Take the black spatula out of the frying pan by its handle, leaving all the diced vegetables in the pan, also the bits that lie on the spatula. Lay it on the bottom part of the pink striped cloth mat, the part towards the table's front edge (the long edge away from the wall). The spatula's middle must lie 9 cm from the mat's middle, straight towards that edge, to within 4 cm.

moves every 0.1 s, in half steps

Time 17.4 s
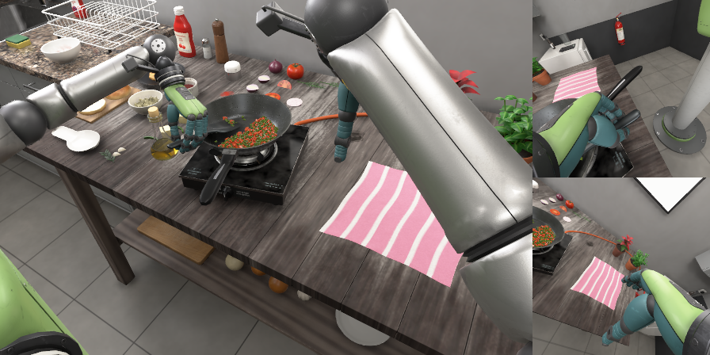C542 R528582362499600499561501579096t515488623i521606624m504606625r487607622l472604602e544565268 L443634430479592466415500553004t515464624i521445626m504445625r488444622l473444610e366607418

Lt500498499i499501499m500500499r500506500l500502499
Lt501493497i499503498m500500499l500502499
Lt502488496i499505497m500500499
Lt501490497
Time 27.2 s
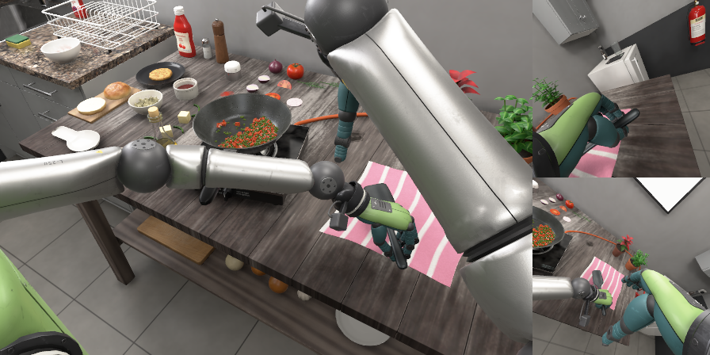C542 R528582362499600499561501579096t515488623i521606624m504606625r487607622l472604602e544565268 L558663369526594478404528507000t515461623i521446625m504449624r488451622l472445609e440609381

L504510497
hold
hold
hold
L504504500502496501500
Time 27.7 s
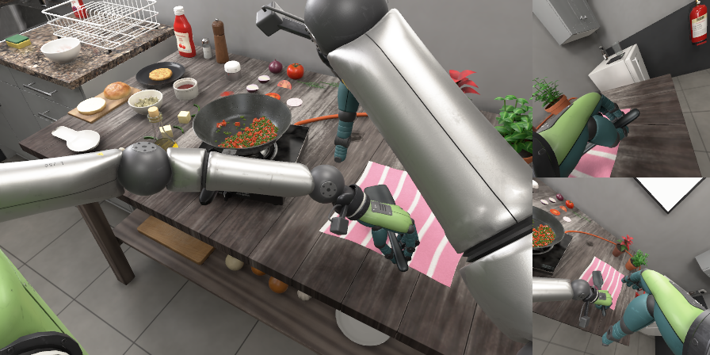C542 R528582362499600499561501579096t515488623i521606624m504606625r487607622l472604602e544565268 L558663368527594479404528506000t515461623i521446625m504449624r488451622l472445609e440609380

L507514499501492503500
L513528497499486502500
L516540499499482502500
L513540497499486502500
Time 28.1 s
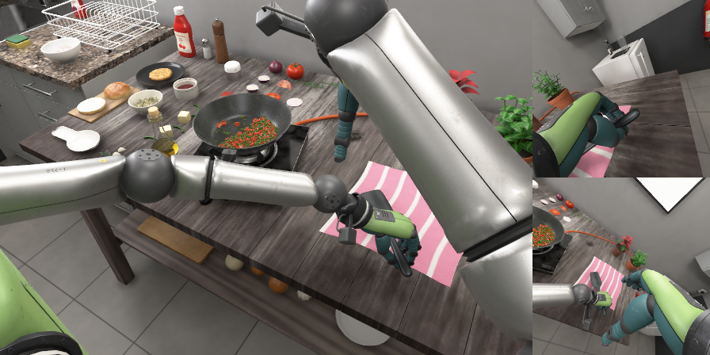C542 R528582362499600499561501579096t515488623i521606624m504606625r487607622l472604602e544565268 L561669368527594481404527497000t515461623i521446625m504449624r488451622l472446609e443611375

L508532497500492500500
L504522500
L502512501
hold
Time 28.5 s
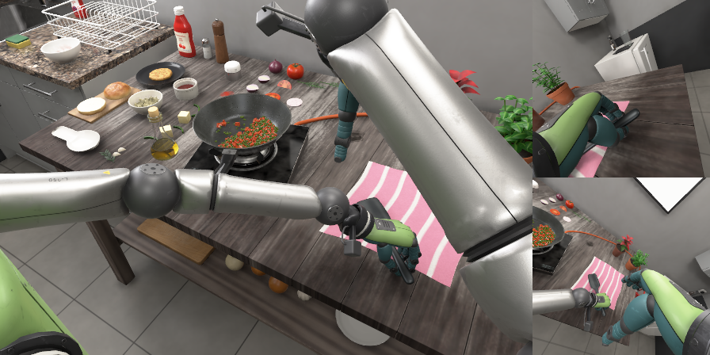C542 R528582362499600499561501579096t515488623i521606624m504606625r487607622l472604602e544565268 L562674368528594481404527494000t515461623i521446625m504449624r488451622l472446609e444614370

L500500500
hold
hold
L500500500t500496499i500503499
Lt500499500i500501500l500501500
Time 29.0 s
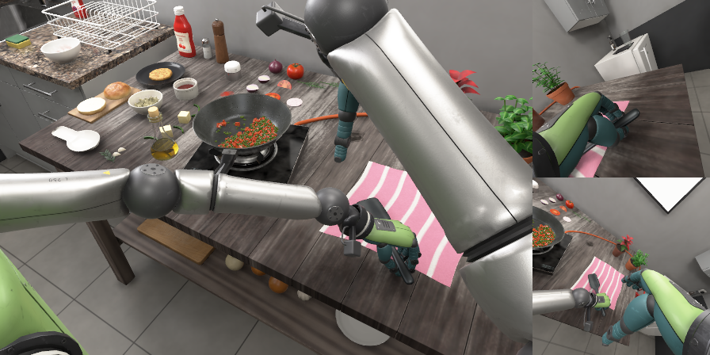C542 R528582362499600499561501579096t515488623i521606624m504606625r487607622l472604602e544565268 L562674368528594481404527494000t515461623i521446625m504449624r488451622l472446609e444614370

Lt500501500i500499500m500499500r500499500l500499500
Lt500501500i500499500m500498500r500498500l500498500
Lt500501500i500498500m500497500r500497500l500498500
Lt500502500i500498500m500497500r500497500l500497500
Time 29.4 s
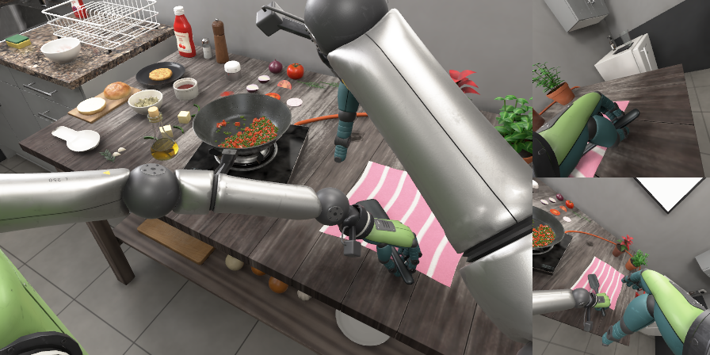C542 R528582362499600499561501579096t515488623i521606624m504606625r487607622l472604602e544565268 L562674368528594481404527494003t515463624i521444625m504446624r488449622l472443609e444614370

Lt500506500i500493500m500492501r500493500l500493500
Lt500512500i500488500m500486501r500482501l500488500
Lt500517501i500484500m500484501r500479500l500484500
Lm500487500l499487500
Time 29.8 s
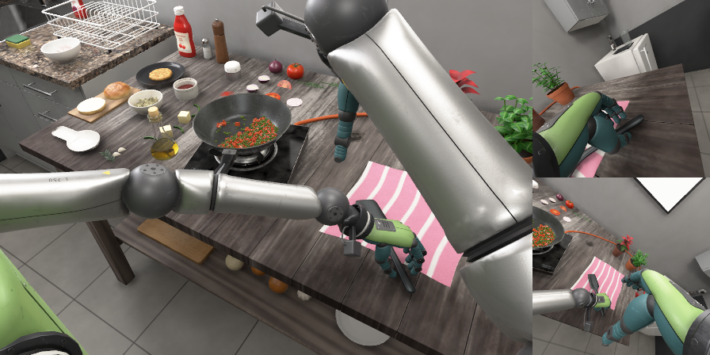C542 R528582362499600499561501579096t515488623i521606624m504606625r487607622l472604602e544565268 L562674368528594482404527494032t515477624i521430625m504431625r487430622l472429609e444614370

Lt500507500r500492499l500492500
Lr500497500
Li500499500
Ll500499500
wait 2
L500498500
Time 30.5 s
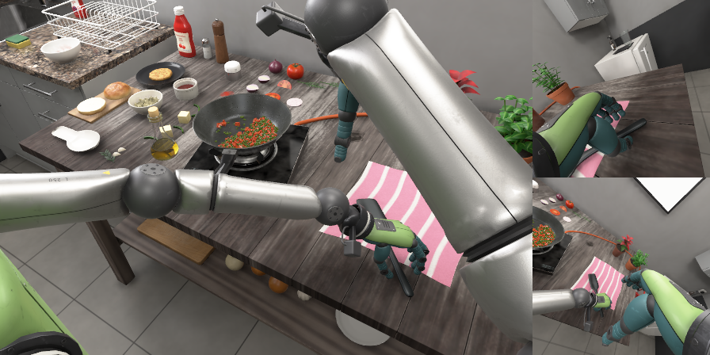C542 R528582362499600499561501579096t515488623i521606624m504606625r487607622l472604602e544565268 L562674368528594482404527494040t515481624i521426625m504426625r487425622l472423609e444614370

hold
L500498500
L499492502
L499482502
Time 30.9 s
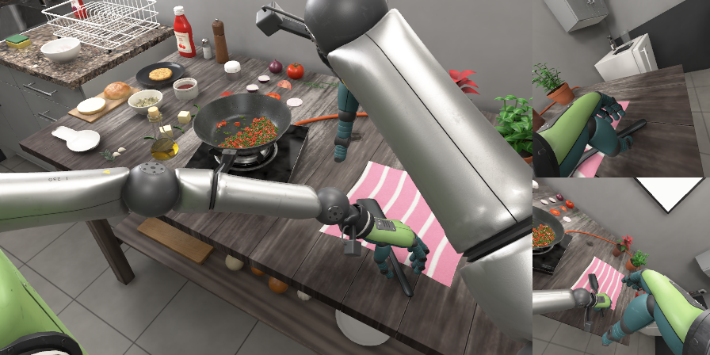C542 R528582362499600499561501579096t515488623i521606624m504606625r487607622l472604602e544565268 L562674368528594481404527494040t515481624i521426625m504426625r487425622l472423609e444613371

L499464502
L496446503
L488428501e481462551
L482418500e476460557
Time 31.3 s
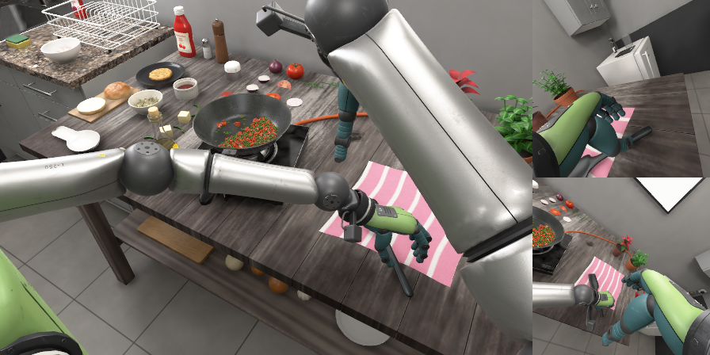C542 R528582362499600500561501579096t515488623i521606624m504606625r487607622l472604602e544565268 L561664369528594482404527494040t515481624i521426625m504426625r487425622l472423609e441607379

L480412499e474462552
L479414498e478462545
L483438498
L491464500
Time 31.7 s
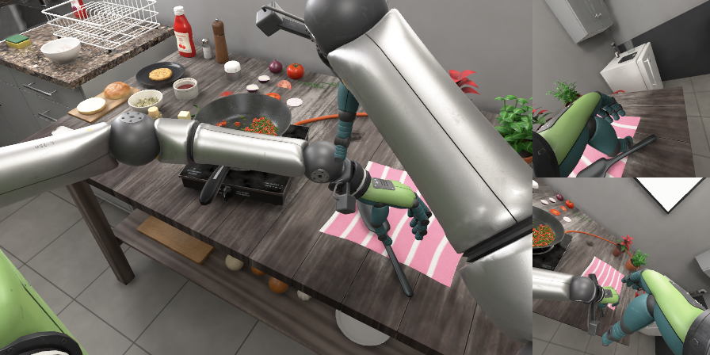C542 R528582362499600500561501579096t515488623i521606624m504606625r487607622l472604602e544565268 L556645368528594482404527494040t515481624i521426625m504426625r487425622l472423609e436599389

L498484499
hold
L498500499
hold
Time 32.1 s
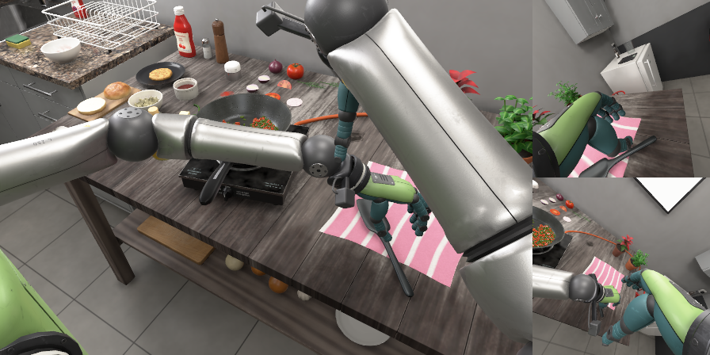C542 R528582362499600499561501579096t515488623i521606624m504606625r487607622l472604602e544565268 L556643368528594481404527494040t515481624i521426625m504426625r487425622l472423609e436598389

hold
hold
hold
hold
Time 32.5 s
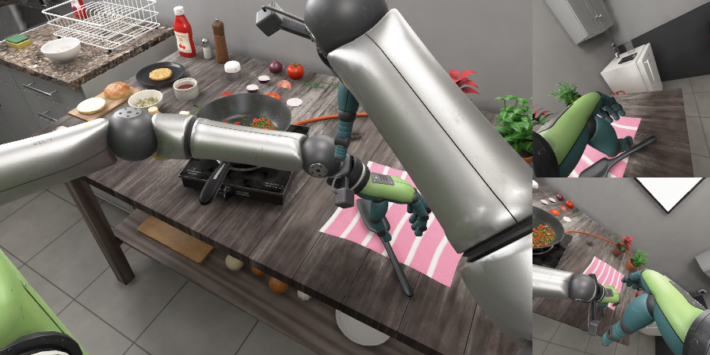C542 R528582362499600499561501579096t515488623i521606624m504606625r487607622l472604602e544565268 L556643368528594481404527494040t515481624i521426625m504426625r487425622l472423609e436598390

hold
hold
hold
hold
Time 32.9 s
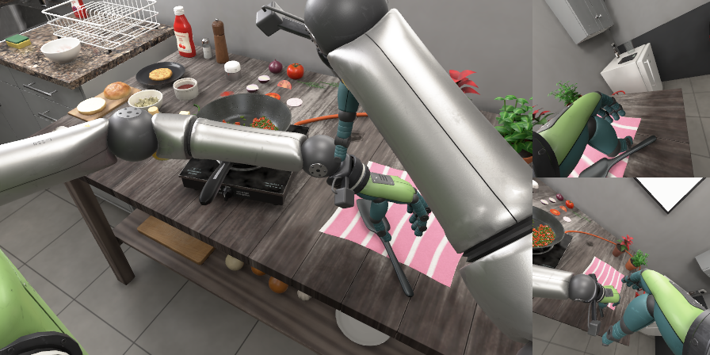C542 R528582362499600499561501579096t515488623i521606624m504606625r487607622l472604602e544565268 L556643368528594481404527494040t515481624i521426625m504426625r487425622l472423609e436598390

done
